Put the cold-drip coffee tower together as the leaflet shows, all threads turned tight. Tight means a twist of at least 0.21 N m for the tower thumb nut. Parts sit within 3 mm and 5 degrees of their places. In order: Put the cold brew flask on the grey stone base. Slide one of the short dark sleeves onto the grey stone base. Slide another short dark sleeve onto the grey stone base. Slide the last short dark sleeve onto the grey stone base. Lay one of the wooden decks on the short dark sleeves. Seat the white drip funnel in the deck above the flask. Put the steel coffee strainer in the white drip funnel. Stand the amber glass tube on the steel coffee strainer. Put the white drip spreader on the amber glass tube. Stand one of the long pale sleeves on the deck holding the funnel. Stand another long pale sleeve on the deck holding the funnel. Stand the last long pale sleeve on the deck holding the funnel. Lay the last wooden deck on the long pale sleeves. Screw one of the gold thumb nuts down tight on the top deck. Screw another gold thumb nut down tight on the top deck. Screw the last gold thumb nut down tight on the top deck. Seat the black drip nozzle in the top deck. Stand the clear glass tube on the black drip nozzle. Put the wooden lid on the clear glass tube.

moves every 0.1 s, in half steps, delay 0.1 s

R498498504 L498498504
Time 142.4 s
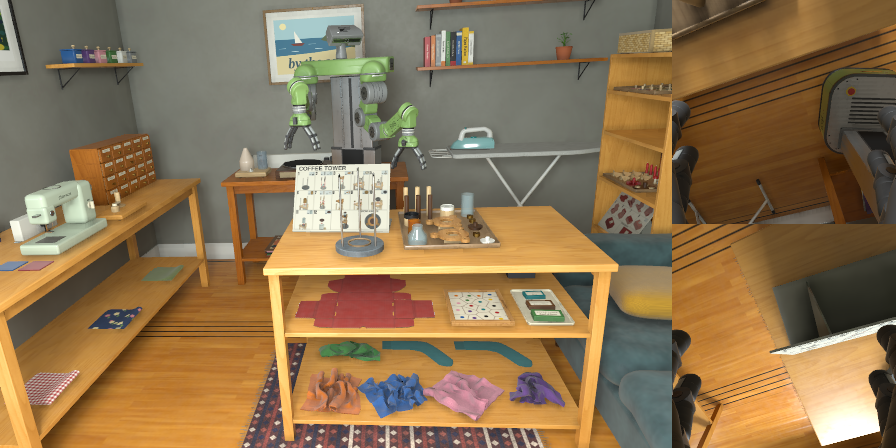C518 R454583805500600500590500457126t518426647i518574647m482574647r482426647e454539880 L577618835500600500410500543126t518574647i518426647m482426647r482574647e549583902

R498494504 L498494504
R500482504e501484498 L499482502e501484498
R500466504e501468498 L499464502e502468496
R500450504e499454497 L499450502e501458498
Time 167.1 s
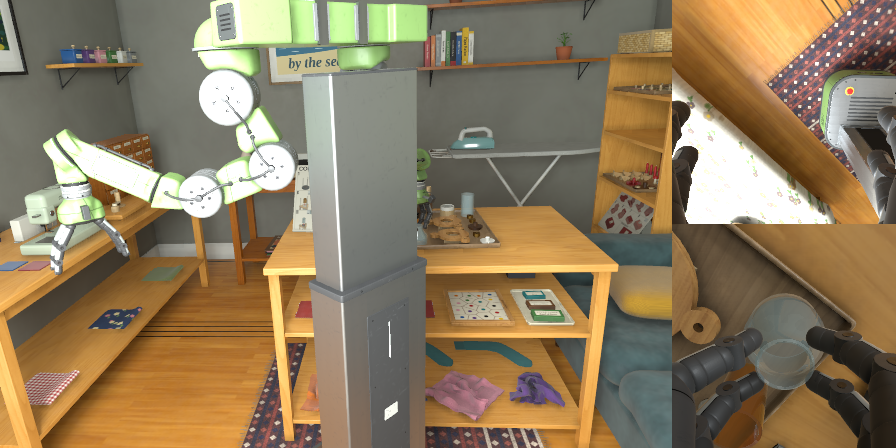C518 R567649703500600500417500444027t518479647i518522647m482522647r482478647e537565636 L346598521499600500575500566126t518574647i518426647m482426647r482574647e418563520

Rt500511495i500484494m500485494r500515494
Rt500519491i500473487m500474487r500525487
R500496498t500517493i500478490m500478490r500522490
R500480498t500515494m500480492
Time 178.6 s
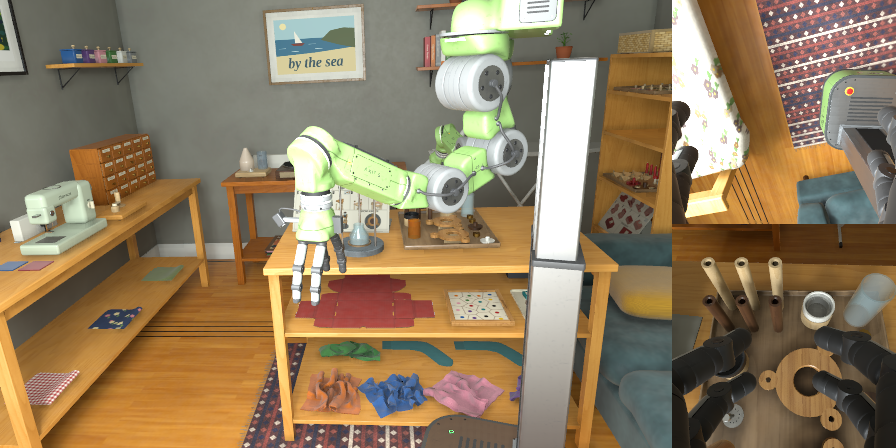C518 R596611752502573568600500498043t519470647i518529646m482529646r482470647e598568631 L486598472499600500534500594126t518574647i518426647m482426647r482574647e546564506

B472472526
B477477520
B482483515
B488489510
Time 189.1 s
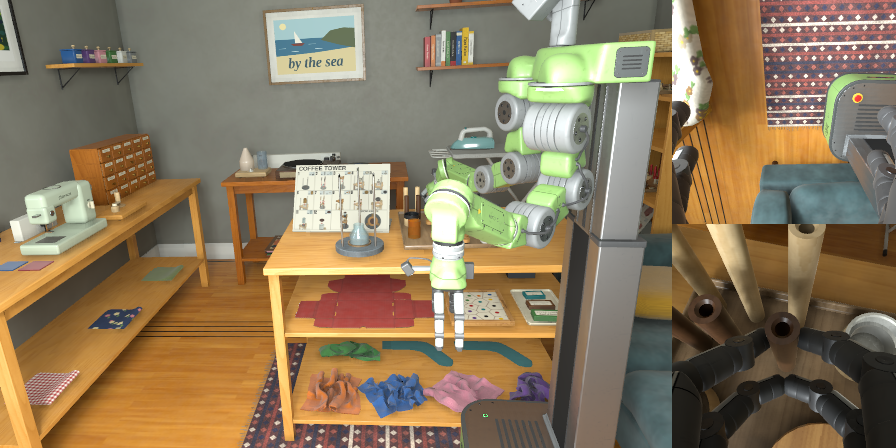C518 R594647777487573567598500518014t519485646i518515646m482506642r482494642e621597661 L544626473499600500515500599126t518574647i518426647m482426647r482574647e598592518

R497464497t500514494i500480492
R499448499
R491436492
R468430469
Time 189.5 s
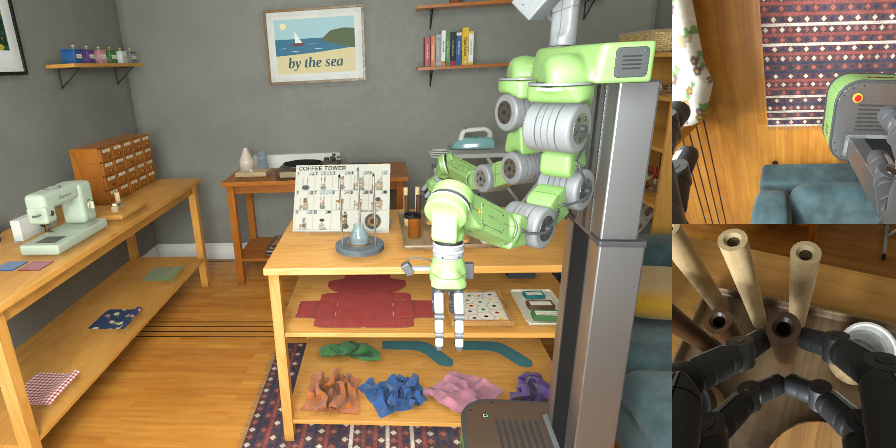C518 R594641777487573567598500519014t519486646i518516646m482506642r482494643e621595660 L544626473499600500515500599126t518574647i518426647m482426647r482574647e598592518

R444432445
R432434435
R428438431
R425442431
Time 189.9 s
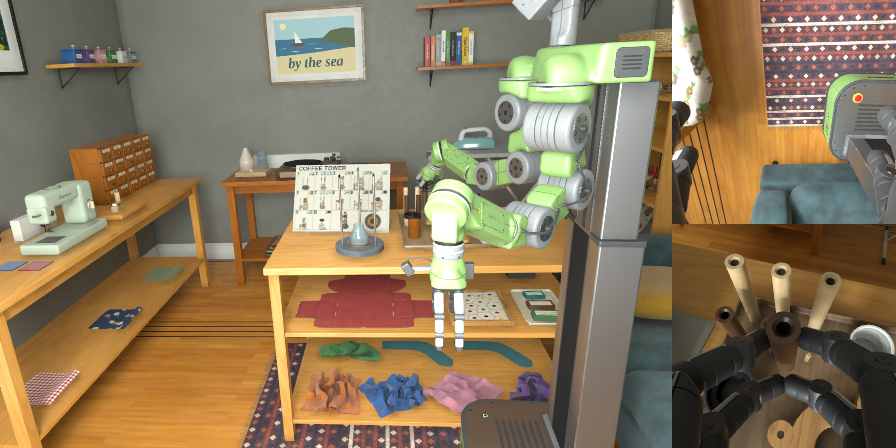C518 R585626768487573567598500519014t519486646i518516646m482506643r482494643e620593655 L545625473499600500515501599126t518574647i518426647m482426647r482574647e598592518

R425442431e489494479
R425442431e488500484
R426442432500502500500e485498490
R425440431
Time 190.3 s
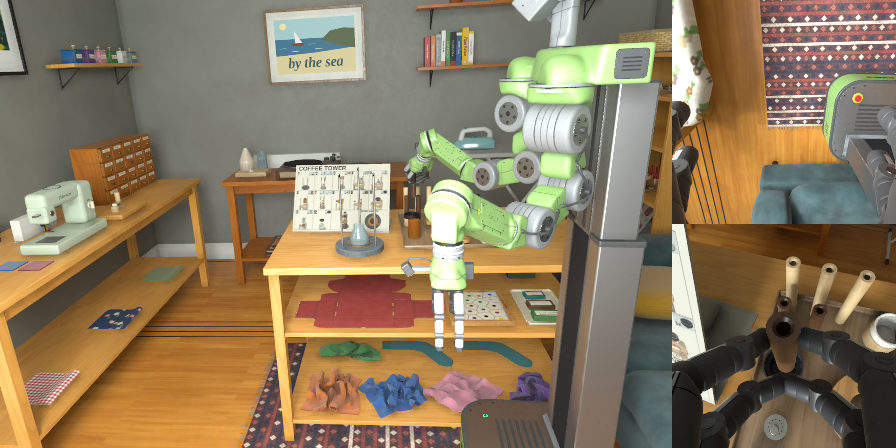C518 R571614754487573568598499519014t519486646i518516646m482506643r482494643e617591650 L545626473499600500515500599126t518574647i518426647m482426647r482574647e598592518

R425438431
R425438431
R424438432
R424440435497502500500
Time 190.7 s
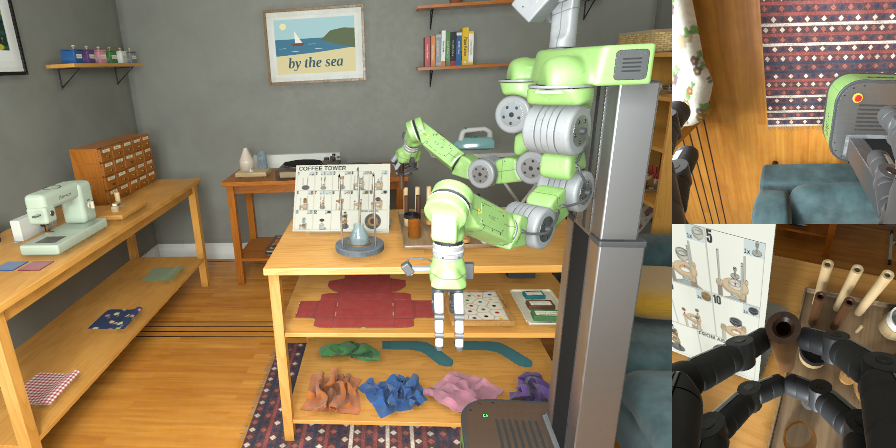C518 R556601741488572568598500518014t519486646i518516646m482506643r482494643e612588648 L544626473499600500515501599126t518574647i518426647m482426647r482574647e598592518

R424438435
R424438435
R424438435
R424440435
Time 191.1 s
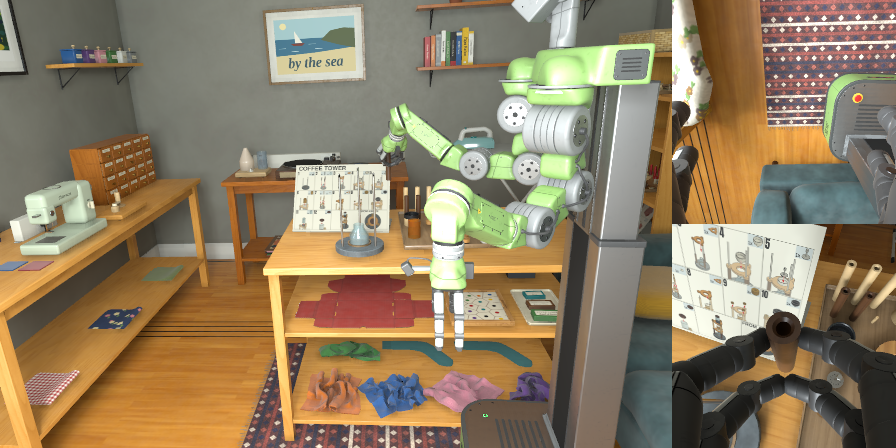C518 R541588727488573567598500517014t519486646i518516646m482506643r482494643e603580648 L544626473499600500515501599126t518574647i518426647m482426647r482574647e598592518

R423440437500500500500
R421442435
R418444436
R417450434500500500500
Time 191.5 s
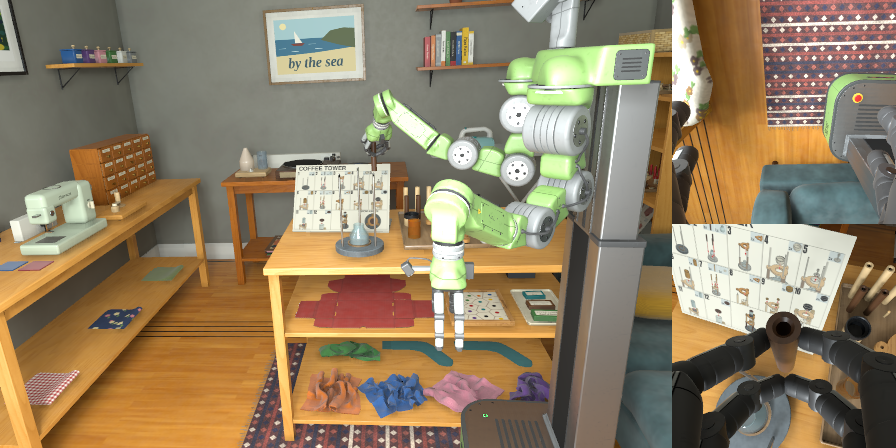C518 R526575714489573568599500517014t519486646i518516646m482506643r482494643e591570646 L544626473499600500515500599126t518574647i518426647m482426647r482574647e598592518

R414458434
R411468432
R412478430
R418494436
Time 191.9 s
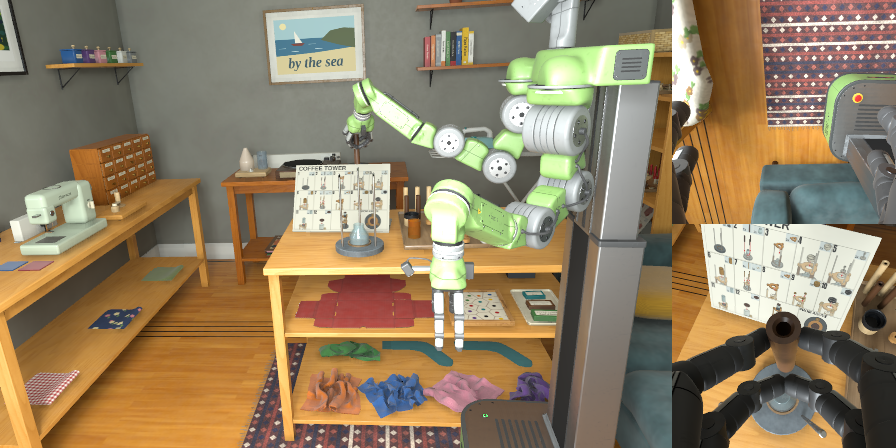C518 R510566701489573568599499517014t519486646i518516646m482506643r482494643e578559642 L544626473499600500515501599126t518574647i518426647m482426647r482574647e598592518

R429510445
R451526462
R469532478
R484524491
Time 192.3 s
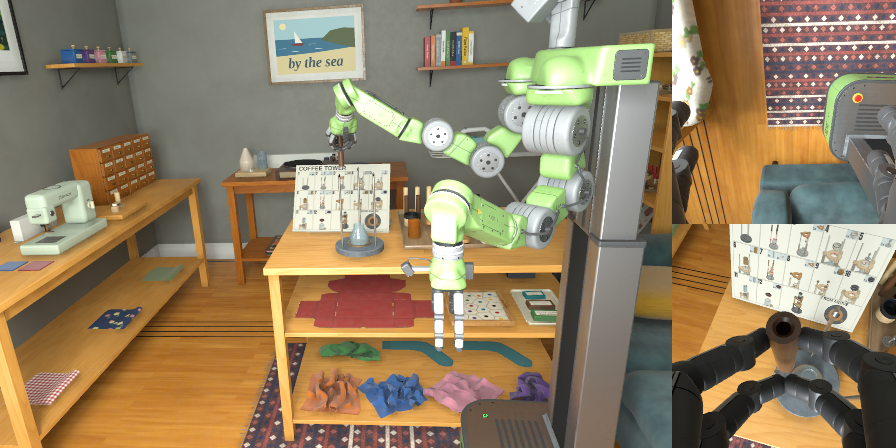C518 R496566690489573568599499516014t519486646i518516646m482506643r482494643e569555638 L544626473499600500515500599126t518574647i518426647m482426647r482574647e598592518

hold
R496504499 L497504497
hold
R494506498
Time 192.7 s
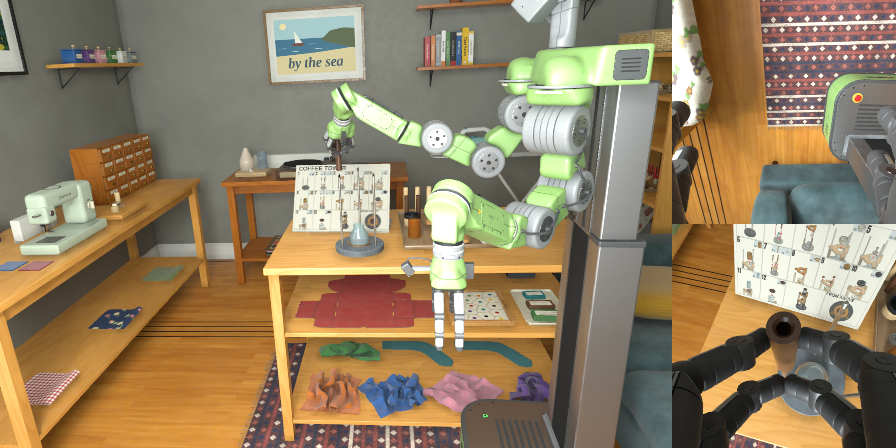C518 R495569689489573568599500517014t519486646i518516646m482506643r482494643e568556637 L545625473499600500515500599126t518574647i518426647m482426647r482574647e598592518

R493510499
R493518499
R494524498
R494532498
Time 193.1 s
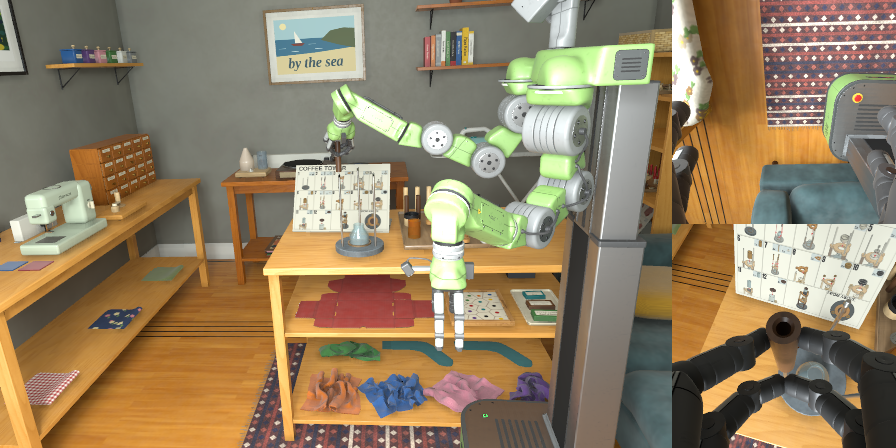C518 R494570689488573568599500517014t519486646i518516646m482506643r482494643e568557637 L544626473499600500515500599126t518574647i518426647m482426647r482574647e598592518

R496544499
R496558499
R496580499
R496594499
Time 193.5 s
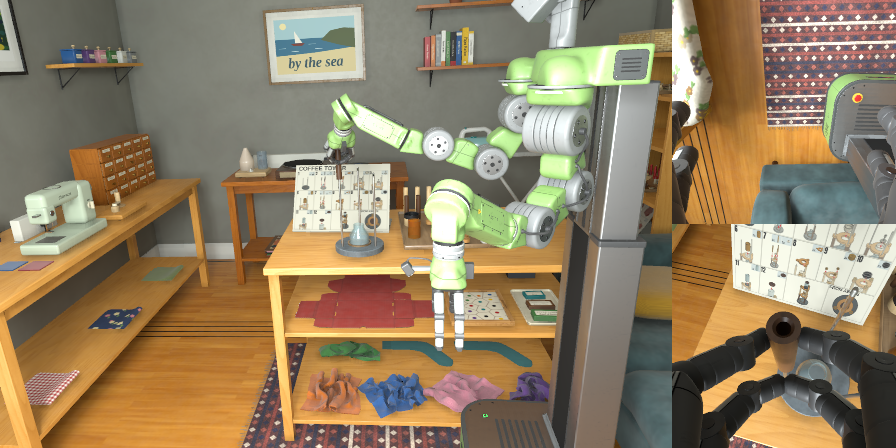C518 R494579689489573568599500517014t519486646i518516646m482506643r482494643e570563637 L545625473499600500515500599126t518574647i518426647m482426647r482574647e598592518

R496602499
R496602499
R496604499
R496606499
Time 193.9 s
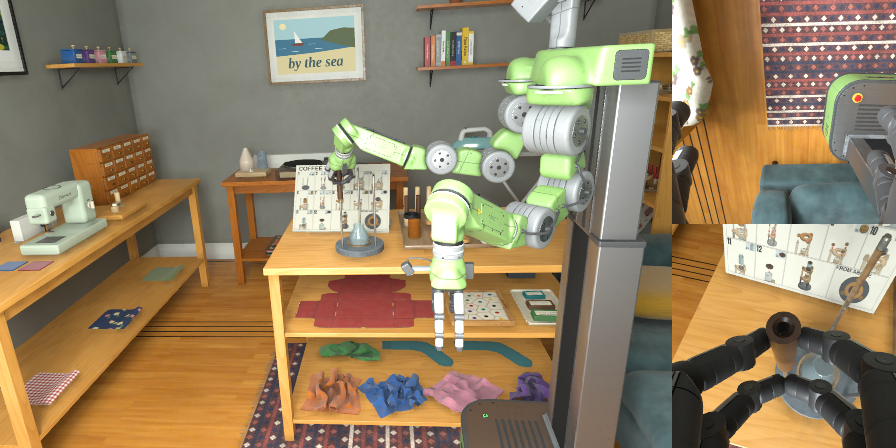C518 R494598689489573568599500517014t519486646i518516646m482506643r482494643e572574637 L544625473499600500515500599126t518574647i518426647m482426647r482574647e598592518

R496604499
R496604499
R496602499
R497602497
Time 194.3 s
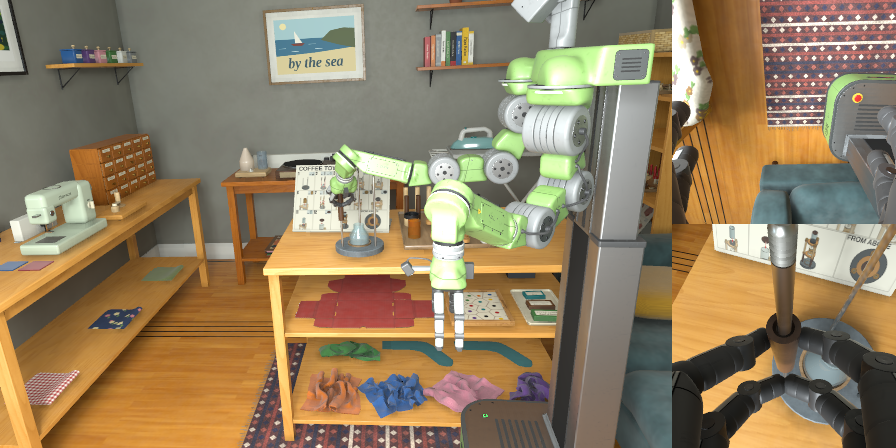C518 R494619689489573568599500517014t519486646i518516646m482506643r482494643e575584637 L544625473499600500515500599126t518574647i518426647m482426647r482574647e598592518

R496594496
R494582498
R496564499
R496546499
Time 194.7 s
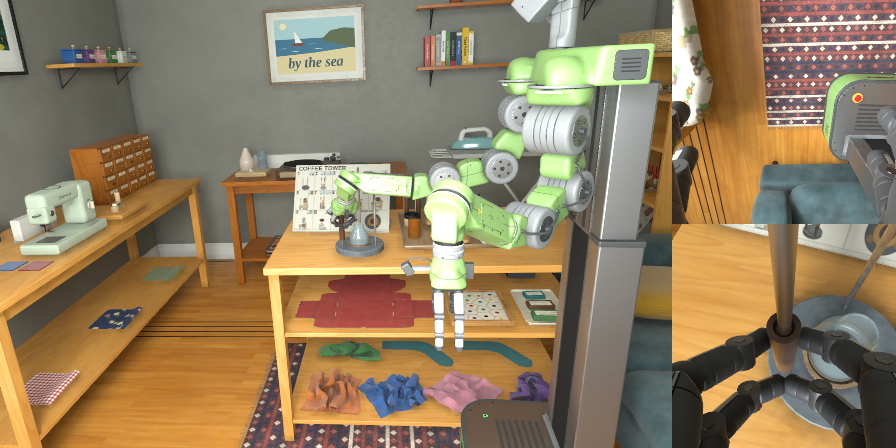C518 R494637689489573568599499517014t519486646i518516646m482506643r482494643e575590637 L544625473499600500515500599126t518574647i518426647m482426647r482574647e598592518

R496524499
hold
R496506499500500500500
R496506499
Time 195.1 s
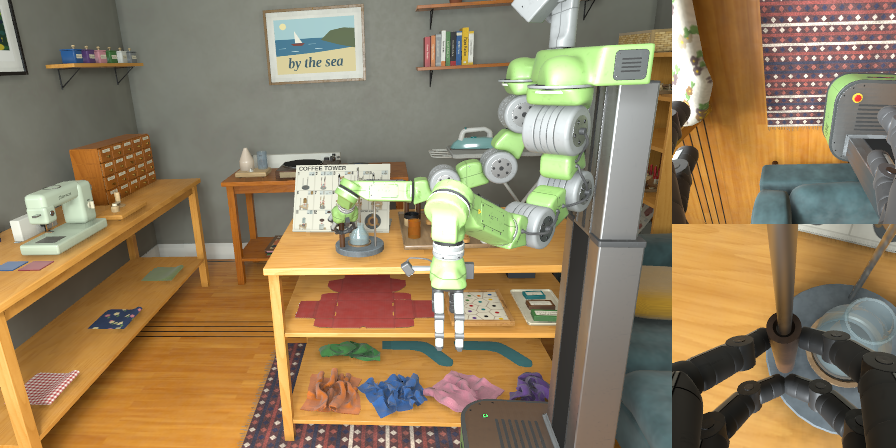C518 R494643689488573568599500517014t519486646i518516646m482506643r482494643e575592637 L545625473499600500515500599126t518574647i518426647m482426647r482574647e598592518

hold
Rt500509497i500486495m500493497r500507497
Rt500502499i500497499m500498499r500502499
Rt500499500i500501500m500501500r500499500
Rt500499500i500501500m500501500r500499500
Rt500498500i500502500m500502500r500498500
